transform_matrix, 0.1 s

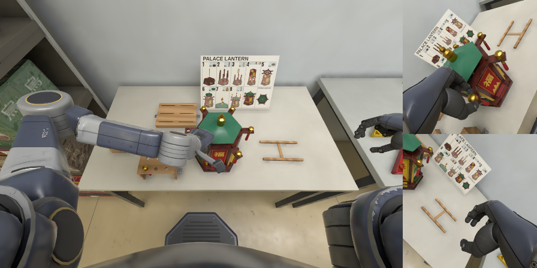R 343 -506 333, 0 0 -100, 97 25 0, 36, tips 14 21 124, 24 72 125, 6 72 125, -9 40 66, -21 39 60. L 359 -13 230, 1 0 -100, -86 51 -1, 8, tips 16 -30 124, 15 -61 125, 7 -45 63, -10 -43 56, -22 -41 51. Base. Head 0 57. Camera 102 -1 753, 54 0 -84, 0 -100 0
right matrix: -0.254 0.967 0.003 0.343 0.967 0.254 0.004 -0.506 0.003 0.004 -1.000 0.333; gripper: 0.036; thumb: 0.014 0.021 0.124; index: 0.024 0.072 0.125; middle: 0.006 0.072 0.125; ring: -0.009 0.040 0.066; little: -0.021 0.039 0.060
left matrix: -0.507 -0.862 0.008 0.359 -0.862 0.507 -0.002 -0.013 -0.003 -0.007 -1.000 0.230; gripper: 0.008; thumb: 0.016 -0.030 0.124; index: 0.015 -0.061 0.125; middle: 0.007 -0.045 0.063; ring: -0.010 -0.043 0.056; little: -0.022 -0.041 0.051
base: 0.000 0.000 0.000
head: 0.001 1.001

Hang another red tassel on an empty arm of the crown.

right matrix: -0.254 0.967 0.003 0.343 0.967 0.254 0.004 -0.507 0.004 0.004 -1.000 0.333; thumb: 0.014 0.022 0.124; little: -0.021 0.039 0.059
left matrix: -0.506 -0.862 0.009 0.360 -0.862 0.506 -0.002 -0.013 -0.003 -0.009 -1.000 0.223; gripper: 0.000; thumb: 0.017 -0.041 0.121; index: 0.017 -0.050 0.122; ring: -0.010 -0.044 0.055
head: 0.003 0.998
